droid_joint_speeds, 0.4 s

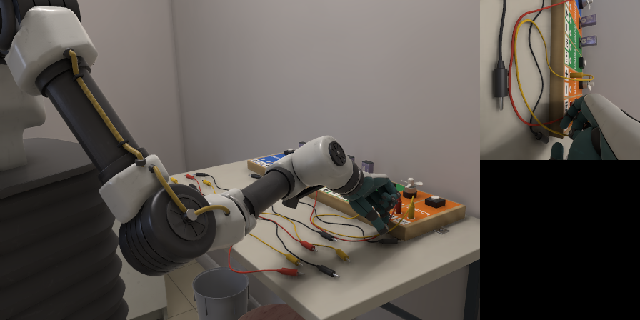R joints 0 35 94 6 -47 -17, 476 -514 893, 18 -62 -76, 96 28 0, 11, tips 17 28 106, 18 66 108, 6 44 74, -10 40 66, -21 39 59. Torso joints 412. Base. Camera -291 -756 1261, 76 59 -28, 60 -80 -5

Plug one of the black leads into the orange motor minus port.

[-0.09, 0.15, -0.03, 0.43, 0.26, -0.36, 0.93, 0.001, 0.011, -0.004, 0.001, -0.010, -0.004, 0.000, 0.000, -0.003, 0.000, 0.000, 0.000, 0.000, 0.001, -0.002, 0.000, 0.000, 0.000, 0.000]
